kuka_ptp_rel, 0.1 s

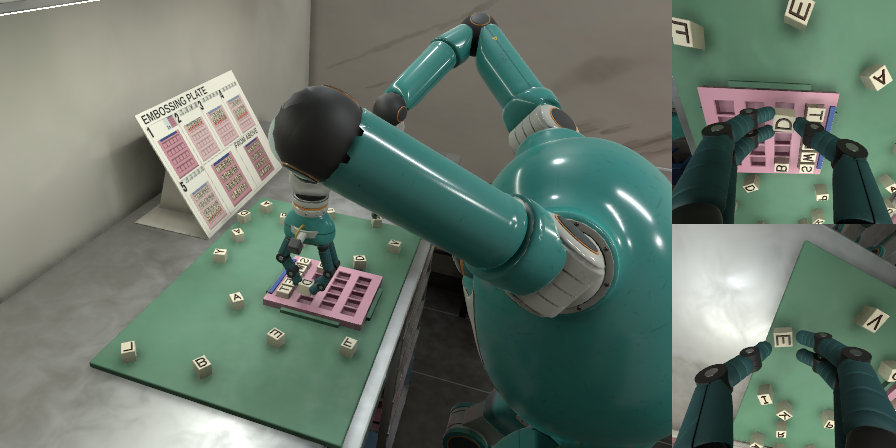R joints 141 82 -123 131 102 -63 -50, 383 -232 60, 1 1 -100, -44 90 0, 26, tips 0 -22 145, 12 21 146, -12 21 147. L joints 141 57 -117 117 -68 59 75, 426 106 71, 1 0 -100, 100 0 1, 19, tips 0 18 145, 12 -18 147, -12 -18 146. Torso joints 420. Base. Camera 160 813 635, 25 -82 -51, -94 -33 6

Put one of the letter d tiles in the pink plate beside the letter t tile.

R: PTP_REL {A1 0.00, A2 0.08, A3 0.00, A4 0.05, A5 -0.03, A6 -0.01, A7 -0.01}
R: GRIP(26.6)
L: PTP_REL {A1 0.03, A2 -0.03, A3 0.02, A4 0.03, A5 0.00, A6 0.01, A7 0.06}
L: GRIP(3.8)
